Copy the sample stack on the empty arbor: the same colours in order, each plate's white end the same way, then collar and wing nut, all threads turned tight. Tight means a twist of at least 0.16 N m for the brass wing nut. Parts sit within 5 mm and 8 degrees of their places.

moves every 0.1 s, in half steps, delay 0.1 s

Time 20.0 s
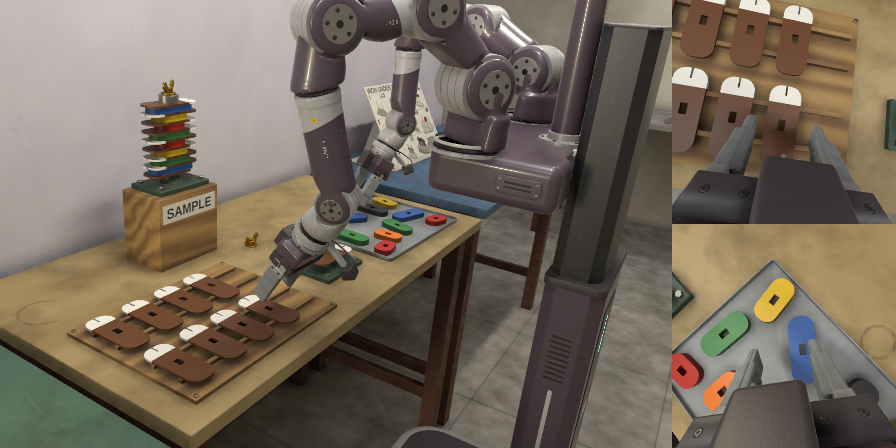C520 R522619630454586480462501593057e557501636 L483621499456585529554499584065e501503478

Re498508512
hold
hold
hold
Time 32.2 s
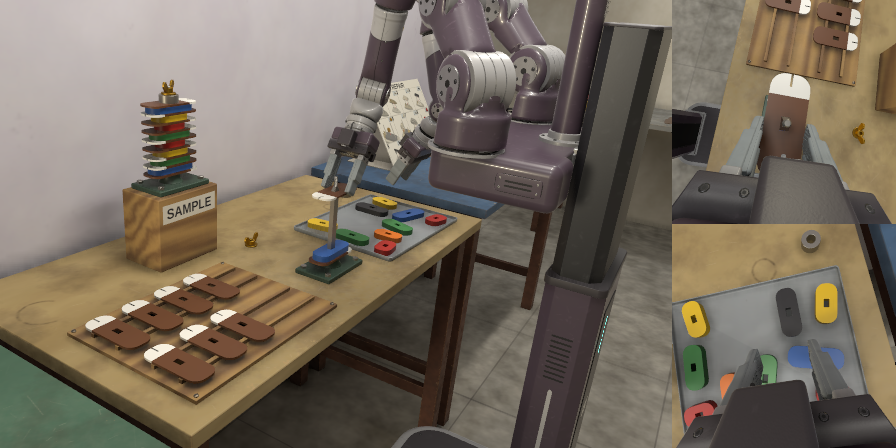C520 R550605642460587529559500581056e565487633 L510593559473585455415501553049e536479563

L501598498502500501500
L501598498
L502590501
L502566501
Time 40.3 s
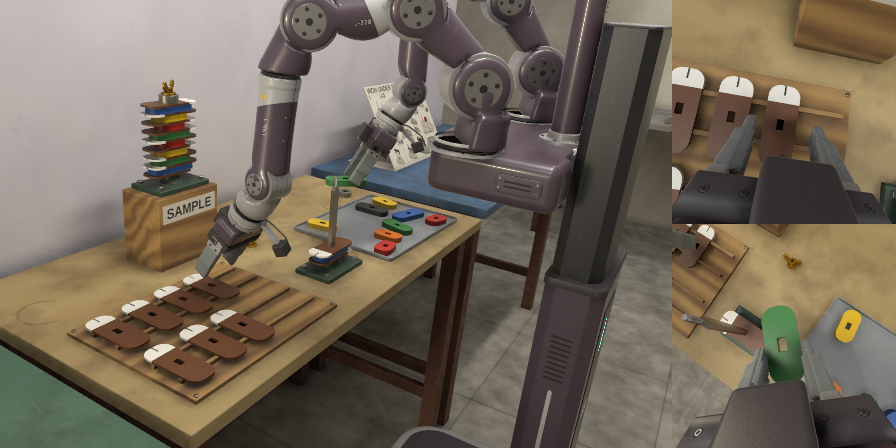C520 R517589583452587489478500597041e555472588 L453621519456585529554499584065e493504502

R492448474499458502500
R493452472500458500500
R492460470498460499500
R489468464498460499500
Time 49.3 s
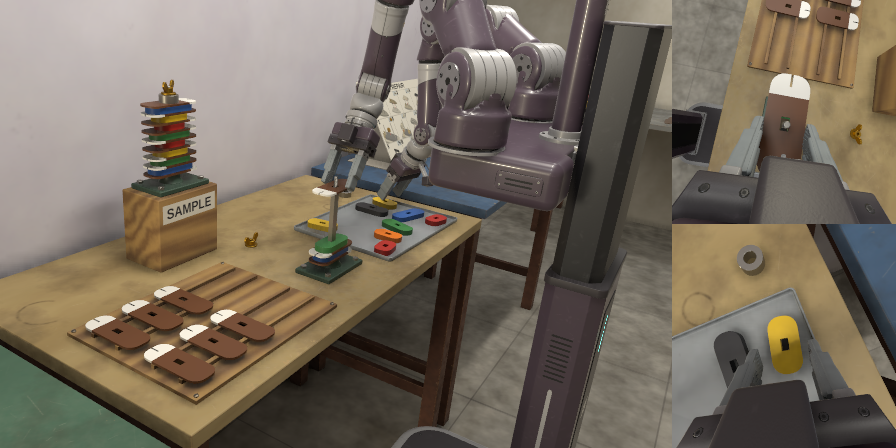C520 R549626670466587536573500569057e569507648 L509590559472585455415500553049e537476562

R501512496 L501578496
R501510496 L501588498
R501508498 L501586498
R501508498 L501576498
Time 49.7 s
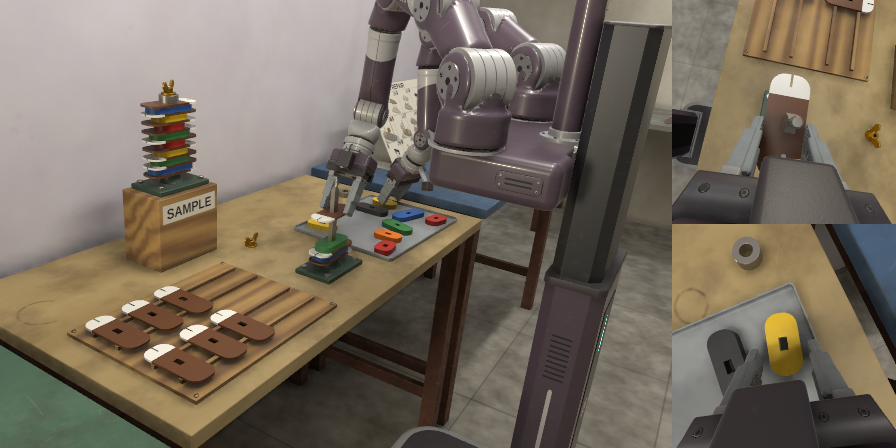C520 R549629670466587536573500569057e569510648 L510606559473585454415501552049e534490568

R501508498 L501556496
R501506496 L501536496
R501502496 L501516498
hold
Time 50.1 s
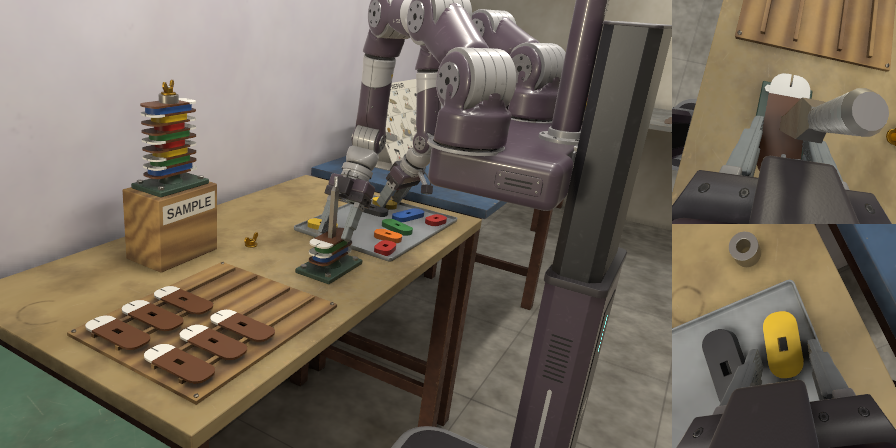C520 R549631670466587536573500569057e569512648 L510618559472585455415500553049e532501572

hold
R501498498500500500460 L501500498500500500516
R501498498500500500460
R501498498500500500460
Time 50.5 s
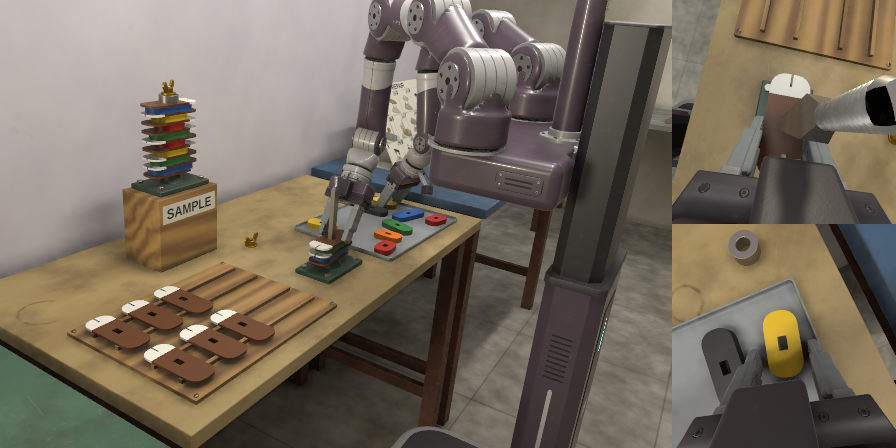C520 R549631669465587536573500569055e569513648 L510619559472585455415500553051e532502572

R501498498500500500490
R501494498500500500490 L501496498
R499478497500500500490 L506484506
R496460492500498500500 L513466517
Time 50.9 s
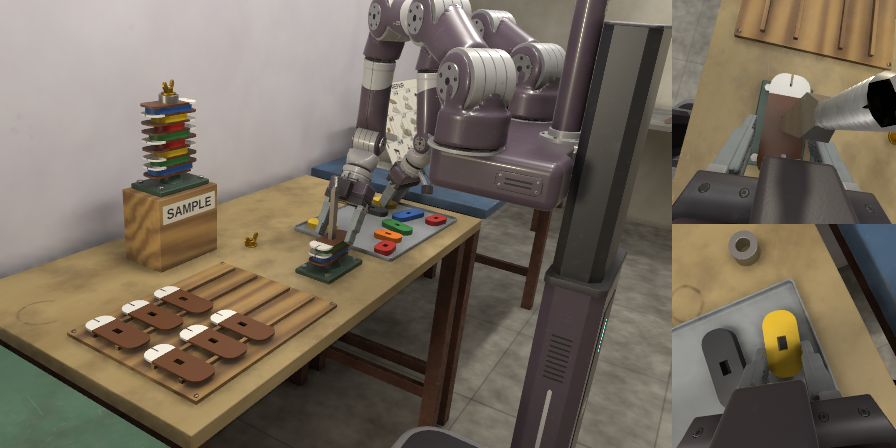C520 R549631669466587536573500569040e569512648 L510619559472585455415500553065e532502572

R490442473500488500500 L515438522500504500500
R482430454500476500500 L515414522501510498500
R475430438500468500500 L507398509501518498500
R471436431500464500500 L496394494500526500500
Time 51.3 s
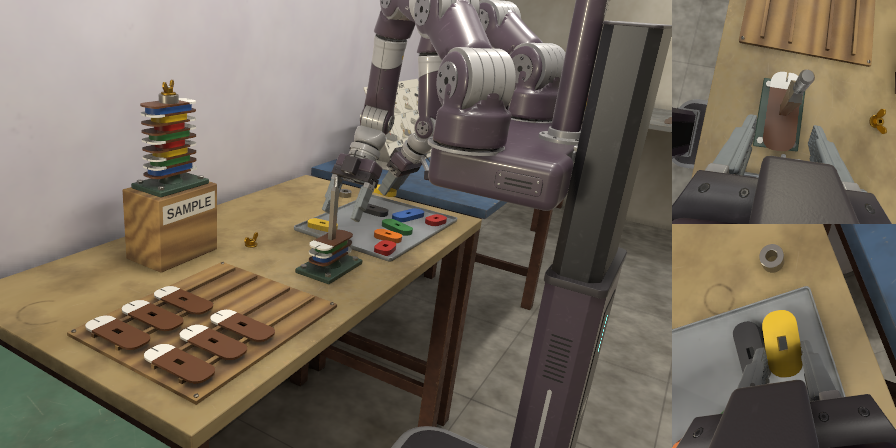C520 R547618663462587532564500576040e569501645 L513605565470585457418500557065e537491571

R470440428500462500500 L484410473500532500500
R471442426499460502500 L475430455497536501500
R470442424499460502500 L468458440497536501500
R470440424497460501500 L463480432499538502500
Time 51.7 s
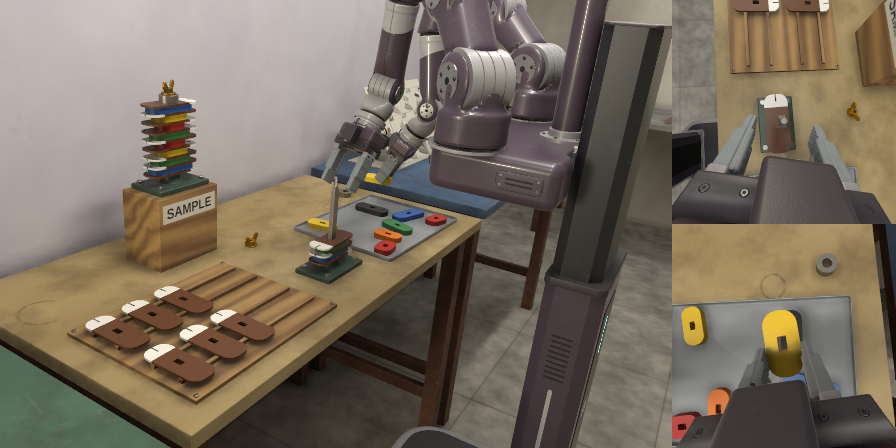C520 R541606648455587521542499591040e567489637 L509587559460585465434500575065e541474560

R471440426498460499500 L463494425499538502500
R473442425500460500500 L464498422497538501500
R473442425499460502500 L464504422498538499500
R473442425497462501500 L464508422500538500500
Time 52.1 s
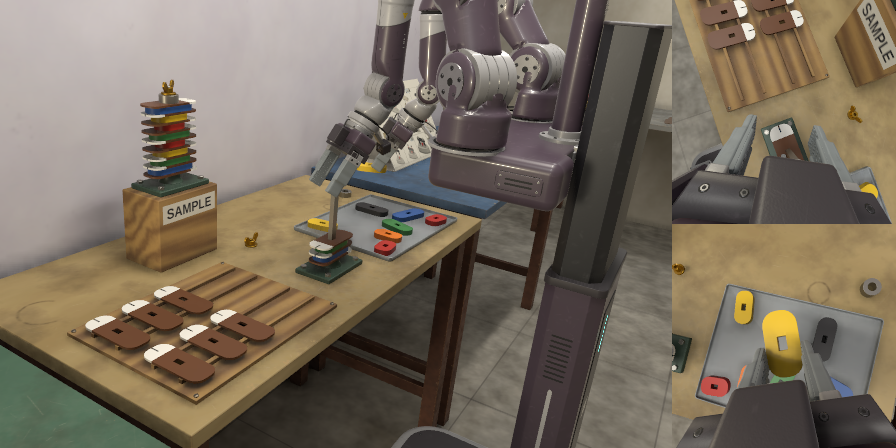C520 R535594633451587508515499599040e566477627 L501586544452585477457500590065e536469549

R472442424498460499500 L463514419499538502500
R472442424498460499500 L462520421499538502500
R473448425497460501500 L464528422500538500500
R474454423499462502500e517470447 L465534420500538500500e418536414
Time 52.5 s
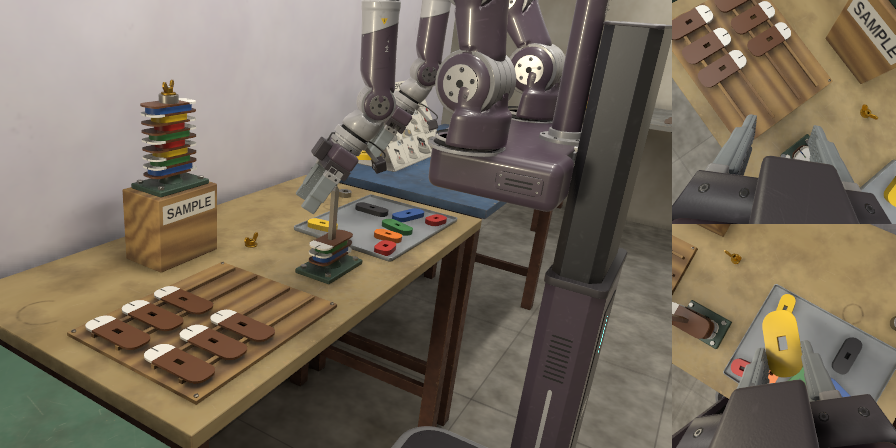C520 R529582617451587494487500599040e568466615 L493590528448585491483500599065e529471532

R473462420499462502500 L465542420499538502500
R472468418498460499500 L465550420500538500500
R470474415498460499500 L463554417499538502500
R472482412497460501500 L466556416499538502500
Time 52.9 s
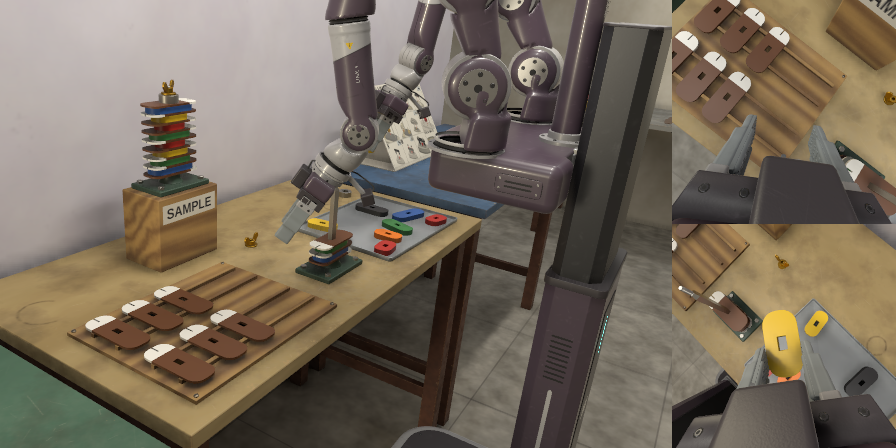C520 R523575601455587481460500592040e570460604 L485600511448585506511500599065e513480511

R472490412497460501500 L468558417500536500500
R472496412497462501500 L468558417500536500500
R471502409497462501500 L469558419500536500500
R471506407497460501500 L472552424499534502500
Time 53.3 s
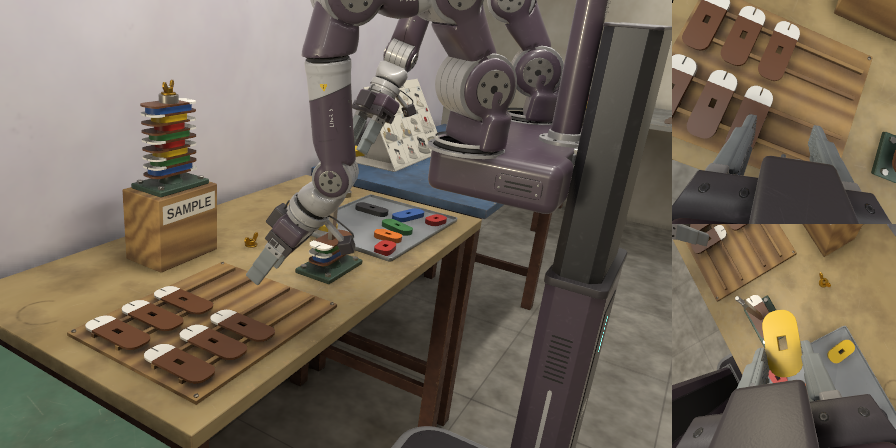C520 R517573582462587469437500577040e566460596 L477613494452585521538499592065e506492485

R472508412499462502500 L479540440499526502500
R474508417499464502500 L487528459498518499500
R480504436497472501500 L494512481498508499500
R488502456498480499500
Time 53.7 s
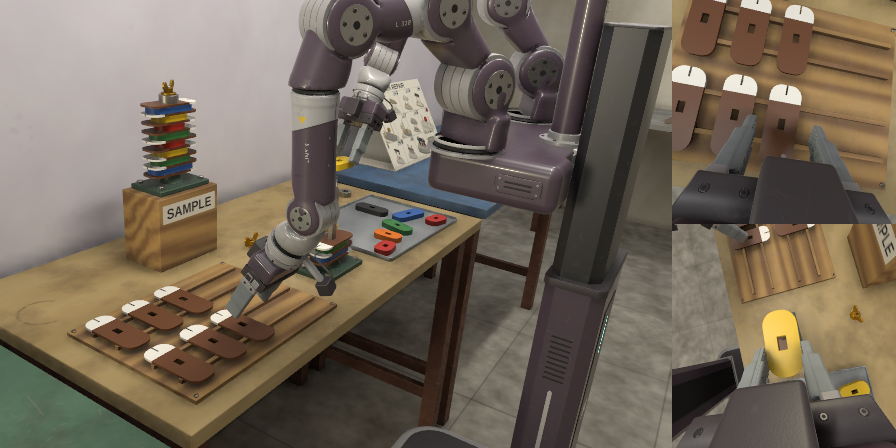C520 R511575564471587460419500558040e560464588 L473621483456585529554499584065e505502470

R495500477
R501500492499496502500 L504498501
hold
R502498501
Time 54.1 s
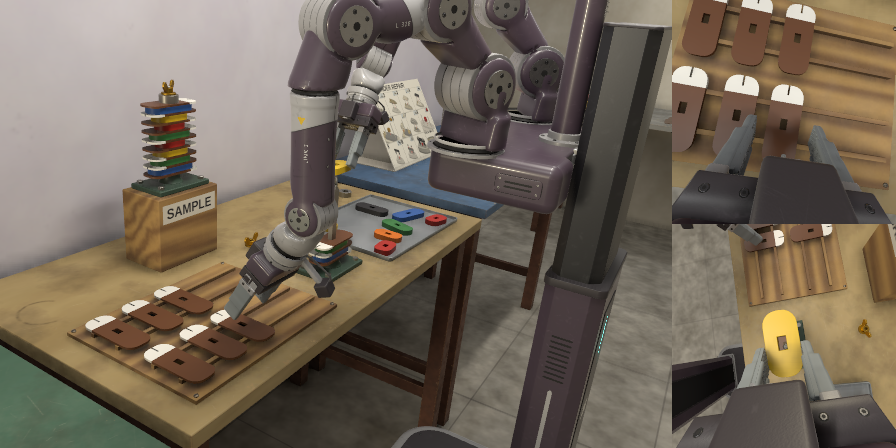C520 R510576560474587458415500553040e558465585 L473621483456585529554500584065e505503470

hold
hold
R503498503 L503496503
R502498505
L503498503
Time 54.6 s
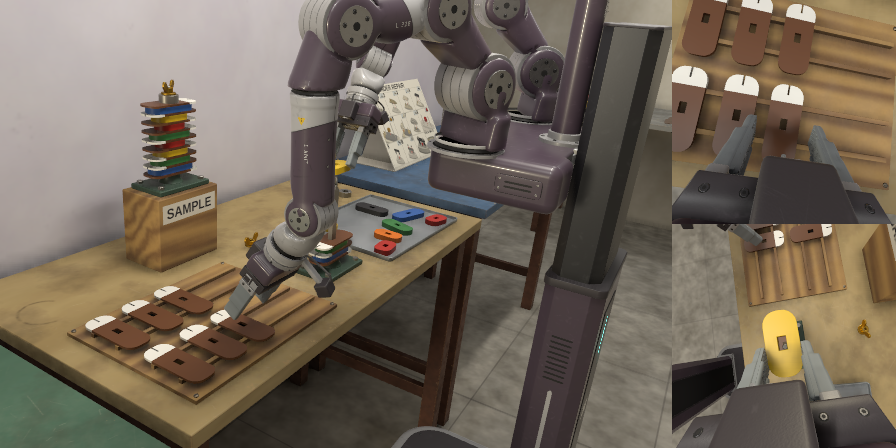C520 R509576560474587458415500553040e558465585 L473621483456585529554500584065e505503470

hold
hold
hold
R506510502 L502500501
R508522503 L502504501
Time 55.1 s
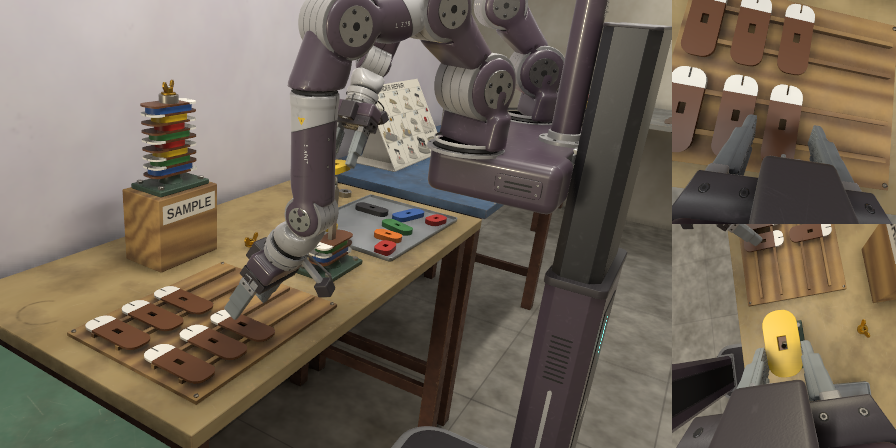C520 R509576560474587458415500553040e558465585 L473621483456585529554500584065e505503470

R508526503 L502510501
R506524502 L502514501
R504526501 L502518501
R502530501 L503520503
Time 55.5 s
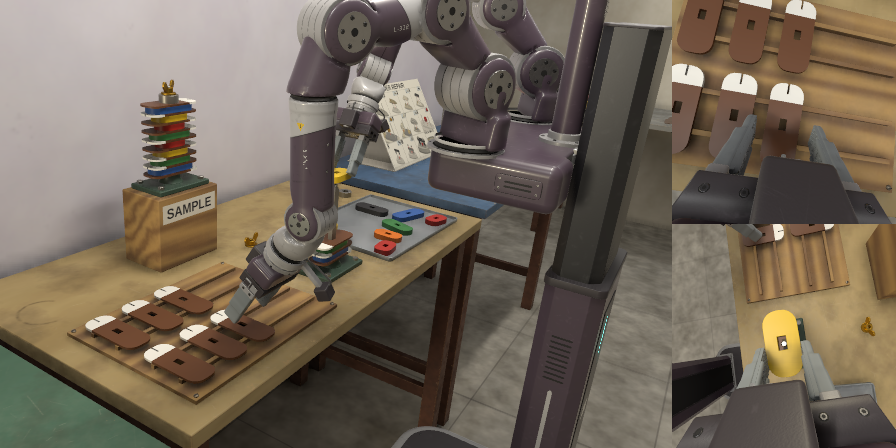C520 R510581561474587457415500553040e555469586 L473623483456585529554499584065e504505470

R502540501 L503520503
R504550501 L502516501
R504570499 L503514499
R504588499 L503510499
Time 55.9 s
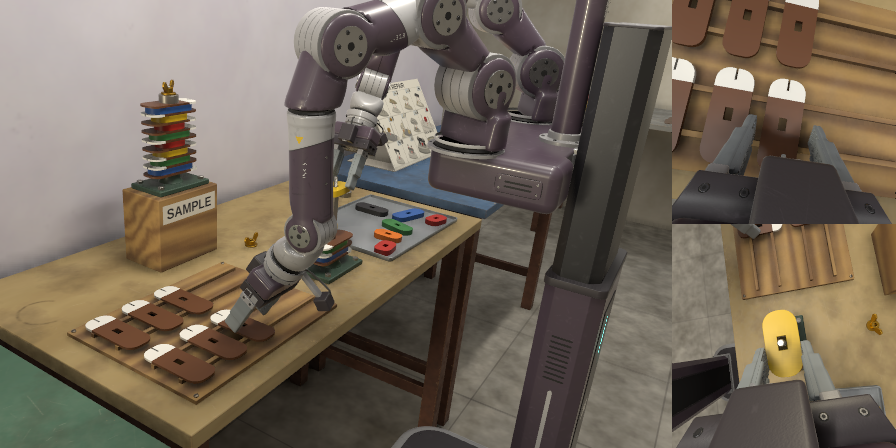C520 R510589561474587458415500553040e550475586 L473628484456585529554499584065e503509469

R504596499 L502510501
R505590498 L502508501
R504568499 L502508501
R504544499 L504506499
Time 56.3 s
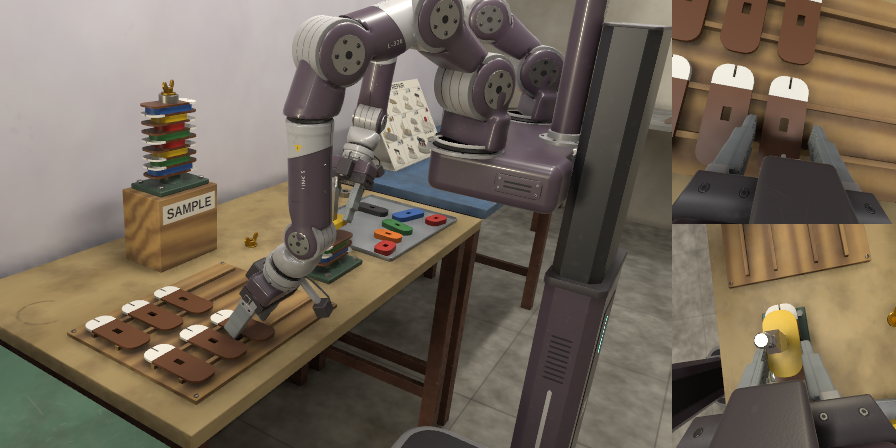C520 R510609561474587458415500553040e541492586 L473631484456585529554500584065e503512469

R504520499
hold
L502498501
R504500499499500497516 L501498503500500500460
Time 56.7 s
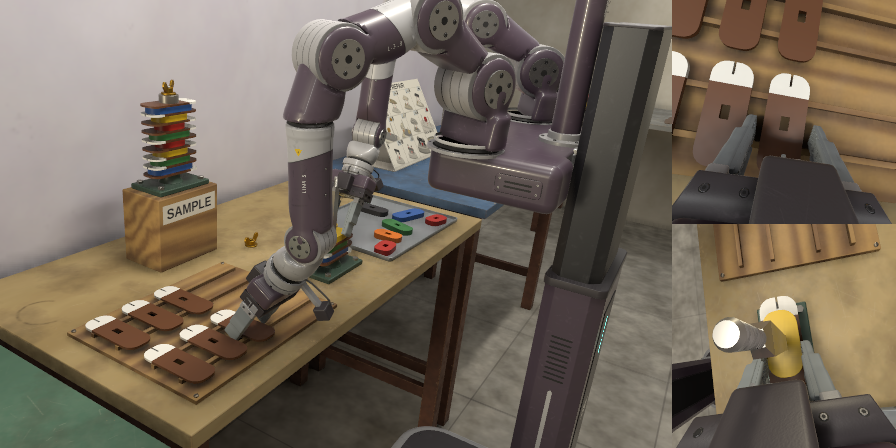C520 R510614561473587458415500553040e539497586 L473632483456585529554499584065e503513469

L502498501500500500460
R504500499500500500500 L502498501500500500460
L502498501499500502490
R504494501 L502494501499500502490
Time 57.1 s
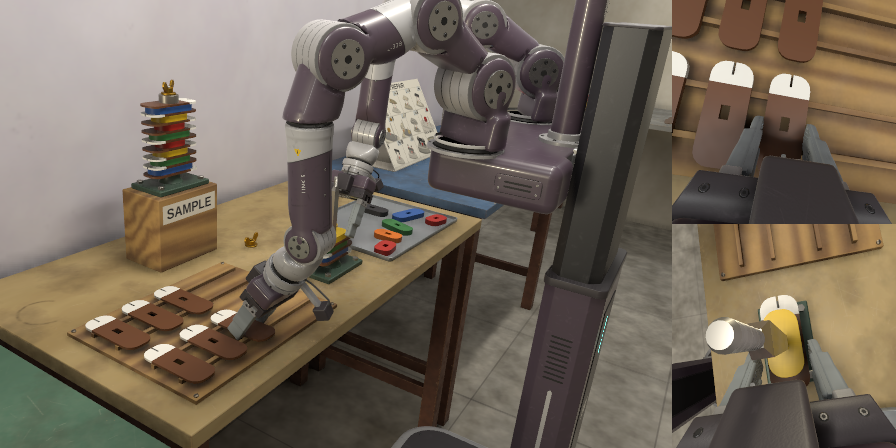C520 R510615561474587458415501553056e539497586 L473632484456585529554499584049e503513469

R507482509 L502480501500502500490
R515470522 L504460506500504500500
R533464544 L512438521500512500500
R552464563499502502500 L519426536500524500500
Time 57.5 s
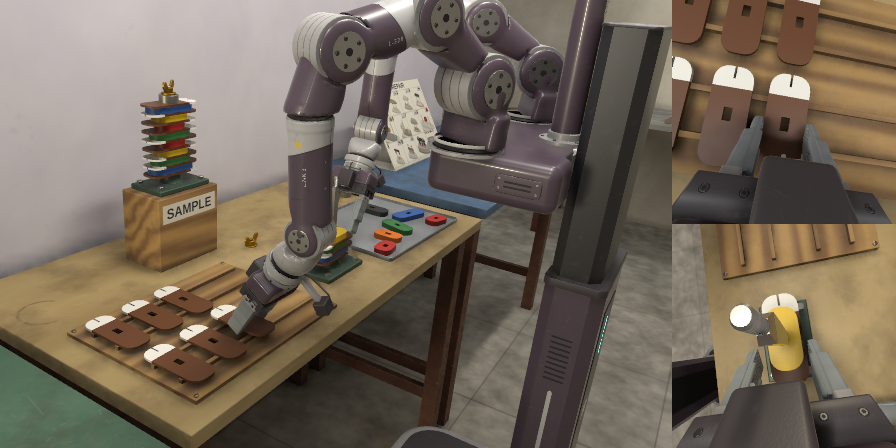C520 R511612563474587458415500553056e540494588 L473628484456585529555500584049e503509469

R565482576497506501500 L523428548500534500500
R572502578498508499500 L527434556502538501500
R574512579498508499500 L528438559503538499500
R575512582500506500500 L526438558503538499500
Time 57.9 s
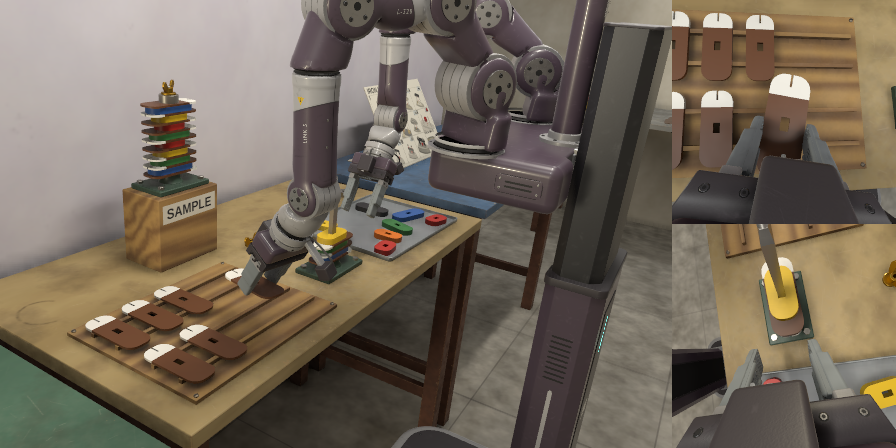C520 R523608578472586458417500556056e545490601 L477613493462585537571501571049e505495474

R577512582500506500500 L528438559503540499500
R577512582499508502500 L531436557502540501500
R578512580499508502500 L531436557502540501500
R577514582500508500500 L531438557503540499500
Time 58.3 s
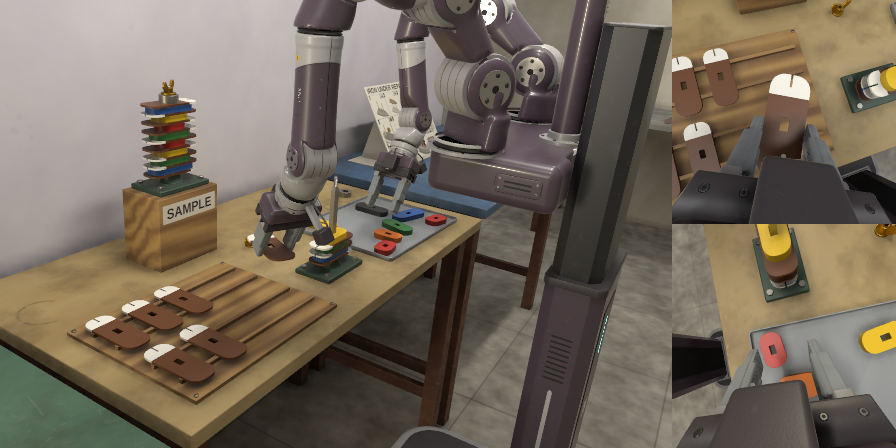C520 R539611595469585458420500560056e553493622 L482601504474585546587500549049e507482481

R575514582500508500500 L531438557501540498500
R575514582500508500500 L529440557500540500500
R576514584500508500500 L529444557502540501500
R575514582498508499500 L533450558503540499500
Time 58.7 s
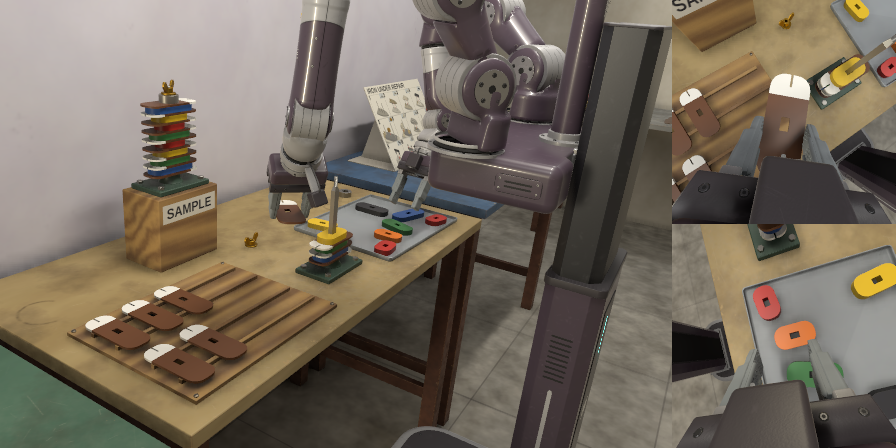C520 R554613612465585460424500565056e570496642 L488588516488585551597500523049e510471491

R575514582500508500500 L534458561503538499500
R575514583500506500500 L533466563503538499500
R573514583500506500500 L534474565503540499500
R568512577501508498500 L536480568501540498500
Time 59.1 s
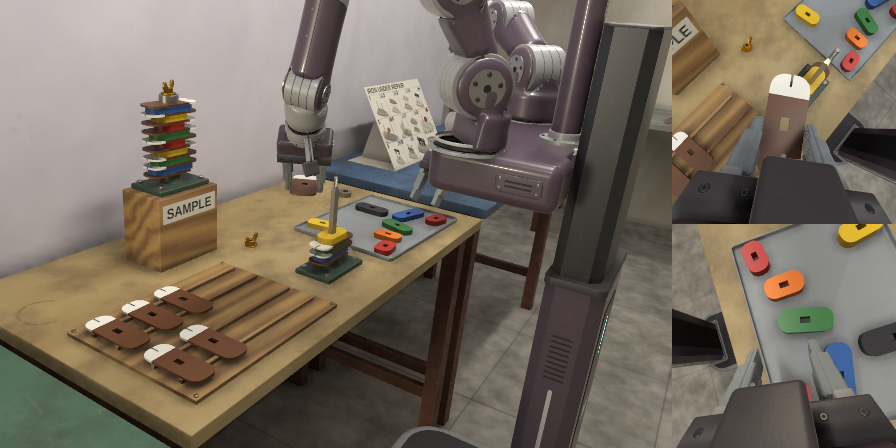C520 R570616629462584460427500569056e591499656 L494579529502585553600500495049e514464500

R555510560501506498500 L537490570500538500500
R539508541501504498500 L536498572502538501500
R521504520 L536504572503538499500
R508500507 L536506568503536499500
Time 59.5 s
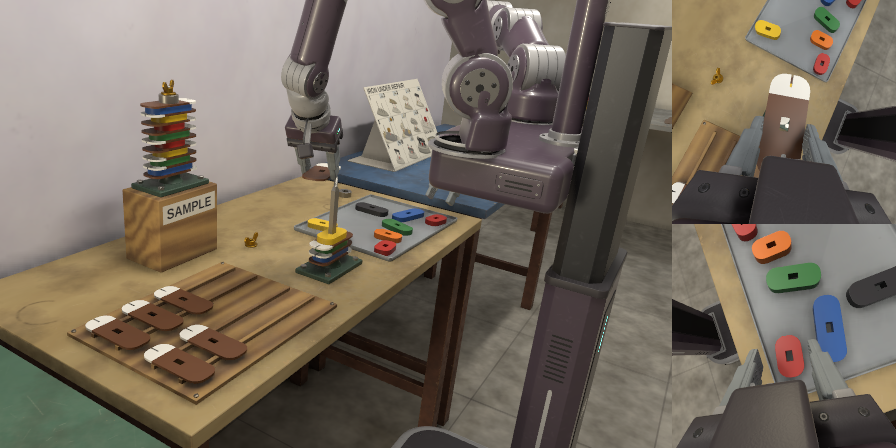C520 R581618642461584462430500572056e604501660 L502577544517585549595500468049e515463511

L528508554502528501500
L521504537502520501500
L511502517
L505500504
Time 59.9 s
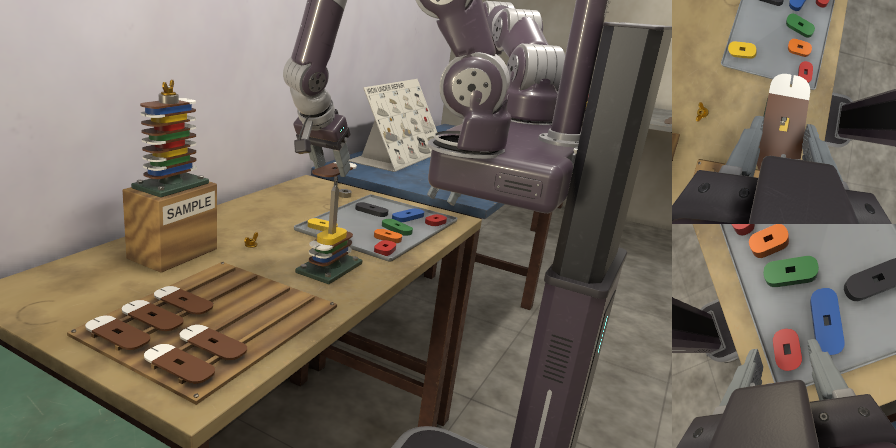C520 R582618643461584462430501572056e605501660 L507578556527585545586500449049e515464521

hold
hold
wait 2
R499498496 L499498497
L498500495
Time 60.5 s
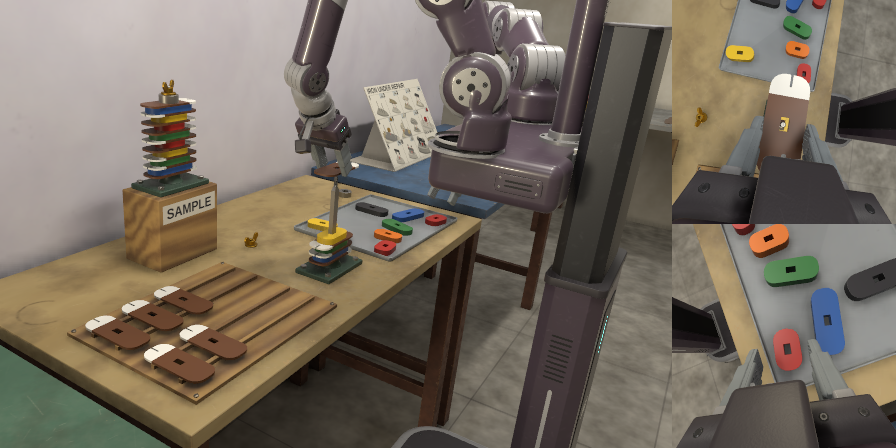C520 R582618643461584462430501572056e605501661 L508579556528585545585500448049e515465522

R499498496
hold
hold
hold
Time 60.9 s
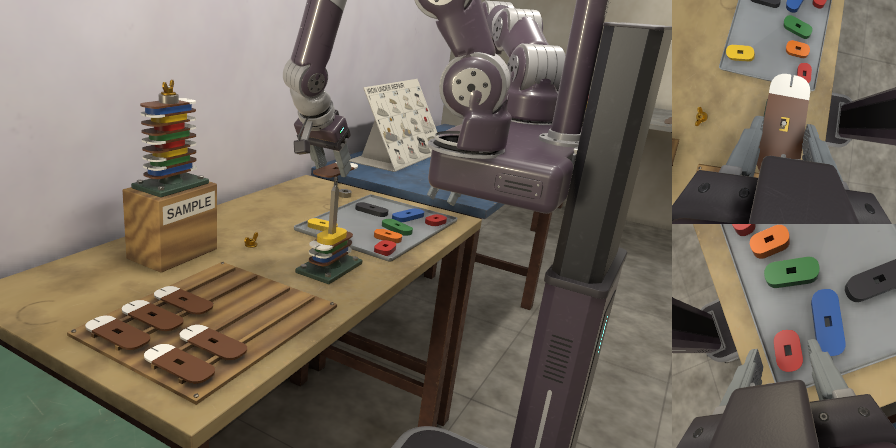C520 R582618643461584462430501572056e605501660 L507579556528585545585500448049e514465521

R501502498 L501508496
R501506498 L503518497
R501510498 L503524499
R500514500 L501524498
R500518500 L499526497
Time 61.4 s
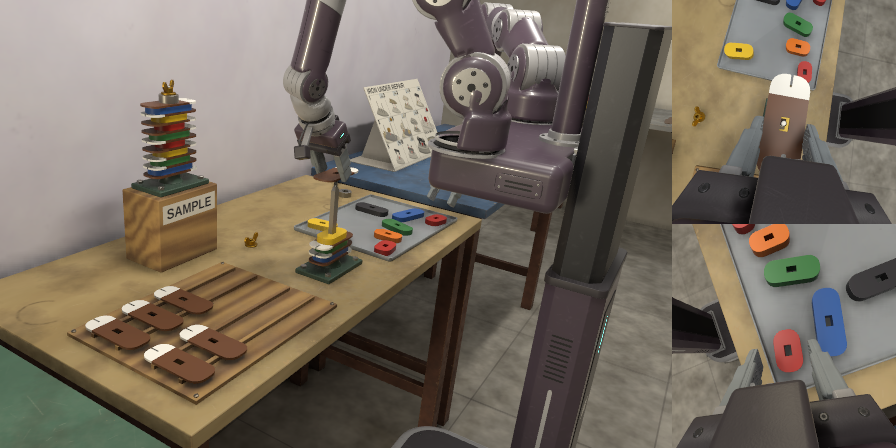C520 R582620643461584462430501572056e605503661 L508582556528585545585500448049e512467522

R499522497 L501528496
R499522497 L501534496
R501520498 L501544498
R501518498 L501564498
